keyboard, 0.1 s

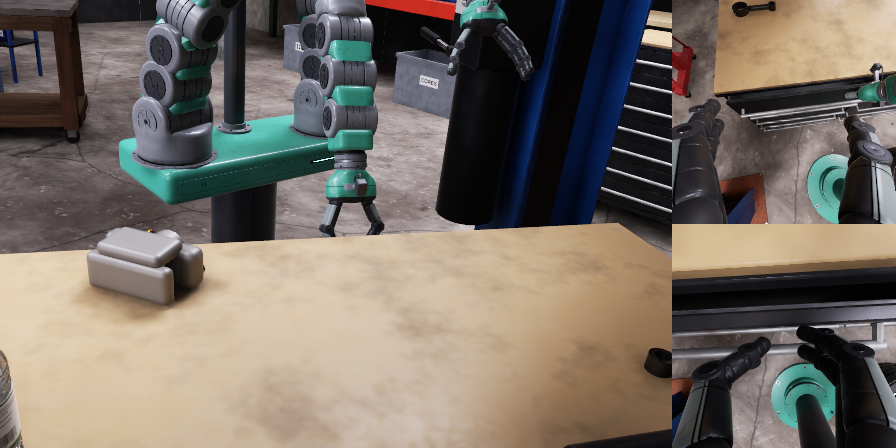R 71 536 1026, 9 93 -36, -97 0 -25, 27, tips 0 -23 145, 12 21 146, -12 22 146. L 319 231 1242, 9 72 -69, -100 4 -8, 126, tips 0 75 145, 12 -74 147, -12 -74 147. Camera 1350, 3 43 90, 100 -8 0

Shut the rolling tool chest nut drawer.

R> d1 s5
